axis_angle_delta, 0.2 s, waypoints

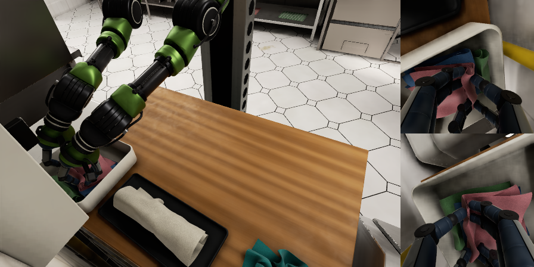R 809 -87 53, 17 -13 -98, -94 27 -21, 2, tips 0 -9 143, 12 11 145, -12 9 145. L 827 0 53, 21 -31 -93, 84 -44 33, 10, tips 0 14 145, 12 -12 146, -12 -13 147. Base. Camera 961 508 600, -57 -39 -72, -49 87 -7

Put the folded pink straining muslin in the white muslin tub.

right position: 0.2 0.0 0.2; gripper: 2.0; thumb: 0.0 -1.1 0.3; index: 0.0 0.8 0.1; middle: 0.0 0.9 0.2
left position: 0.1 0.0 0.1; rotation: -0.58 0.82 -0.06 0.1; gripper: 2.2; thumb: 0.0 0.7 0.1; index: 0.0 -0.6 0.1; middle: 0.0 -0.5 0.0
base: 0.0 0.0 0.0
